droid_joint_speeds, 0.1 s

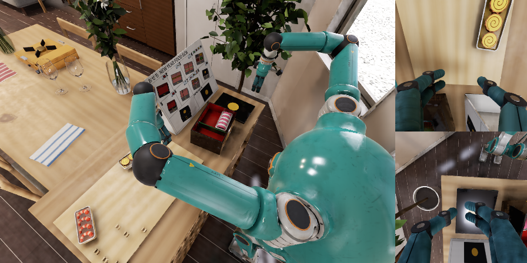R joints 116 101 -77 119 107 -90 -59, 429 -339 144, -1 0 -100, -24 97 0, 13, tips 0 -16 145, 12 15 147, -12 15 147. L joints 132 56 -104 74 -61 83 41, 589 181 105, -12 -1 -99, 99 2 -12, 60, tips 0 39 145, 12 -38 147, -12 -38 147. Torso joints 366. Base. Camera 184 463 777, 36 -49 -79, -77 -64 4

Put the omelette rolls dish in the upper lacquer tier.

[0.00, 0.00, 0.00, -0.01, 0.00, 0.00, 0.00, 0.90, 0.000, 0.000, 0.000, 0.000, 0.000, 0.000, 0.000, 0.000, 0.000, -0.27, 0.15, -0.01, -0.54, -0.17, -0.04, -0.86, 0.53, 0.000, 0.000, 0.000, 0.000, 0.000, 0.000, 0.000, 0.000, 0.000, -0.001, 0.000, 0.000, 0.00]
